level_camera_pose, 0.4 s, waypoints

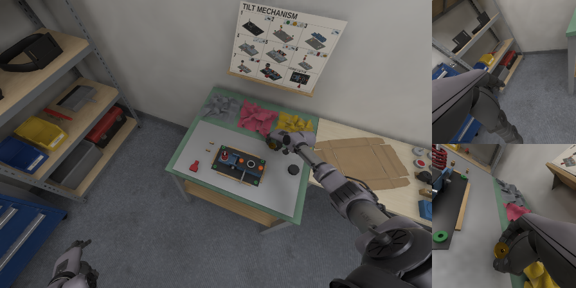R 303 876 495, -1 100 2, -58 -2 81, 34, tips 15 20 125, 22 69 126, 5 70 125, -11 40 66, -27 38 59. L -447 779 -23, 0 100 0, 58 0 -81, 96, tips 15 12 123, 26 -105 124, 5 -106 125, -16 -106 122, -40 -102 103. Base. Head -36 60. Camera 1668, 0 87 50, 100 0 0
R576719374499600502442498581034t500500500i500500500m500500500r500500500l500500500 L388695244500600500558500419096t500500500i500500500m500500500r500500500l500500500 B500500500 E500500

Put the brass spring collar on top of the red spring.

R574718374499600502442498581015t501516497i499492498m500493498r500500495l500500497
